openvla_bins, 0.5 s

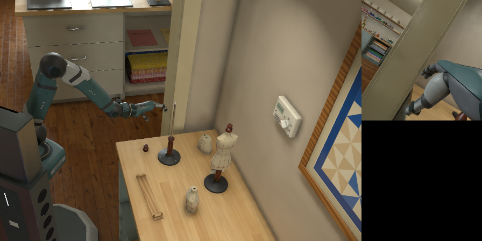R -123 -32 1898, 43 40 81, 84 -50 -20, 88, tips 15 -5 124, 21 99 126, 4 98 126. Base. Camera 1330, 10 -76 -64

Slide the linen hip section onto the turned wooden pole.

196 163 105 65 139 110 252 128 125 128 128 129 128 128 131 128 128 128 128
